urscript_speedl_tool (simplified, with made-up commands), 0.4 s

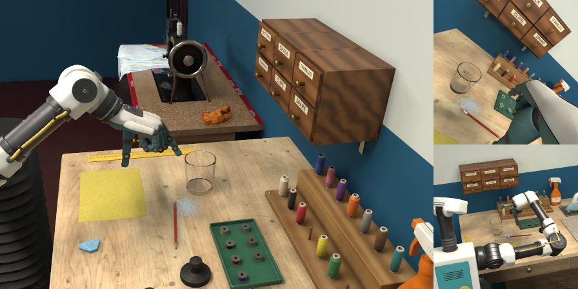R -119 526 875, 18 98 -1, 97 -17 17, 72, tips 15 -12 123, 15 105 124, 6 44 74, -10 40 66, -21 39 60. Camera 699, 2 49 87, 100 -4 0

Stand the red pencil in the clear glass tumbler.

speedl(in_tool([0.017, 0.055, 0.112, 0.13, 0.03, 0.11]), a=5)
rq_move(65)
set_thumb([0.000, 0.000, 0.000])
set_index([0.000, 0.000, 0.000])
set_middle([0.000, 0.000, 0.000])
set_ring([0.000, 0.000, 0.000])
set_little([0.000, 0.000, 0.000])
